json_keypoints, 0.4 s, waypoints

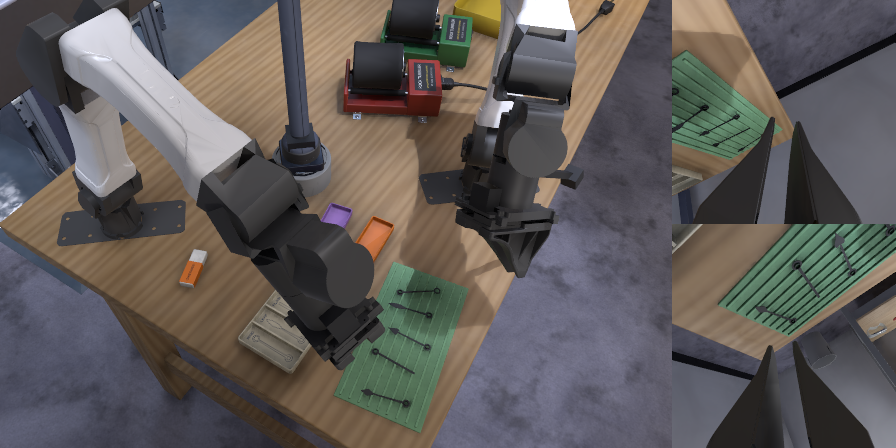R 357 19 93, 30 44 -84, -48 83 27, 14. L 300 251 113, 53 -19 -83, 82 35 45, 15. Camera 646 -42 708, -60 9 -79, 15 99 1
{"right": {"points": [320.8, -34.2, 194.2, 364.8, 5.1, 88.3, 348.5, 33.3, 97.5]}, "left": {"points": [236.2, 273.6, 212.6, 313.8, 257.5, 120.8, 285.4, 245.3, 105.4]}}

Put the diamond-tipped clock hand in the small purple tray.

{"right": {"points": [348.1, -1.4, 165.8, 398.9, 50.2, 68.6, 372.3, 70.9, 71.6]}, "left": {"points": [236.3, 273.8, 212.4, 313.8, 257.8, 120.6, 285.4, 245.6, 105.2]}}
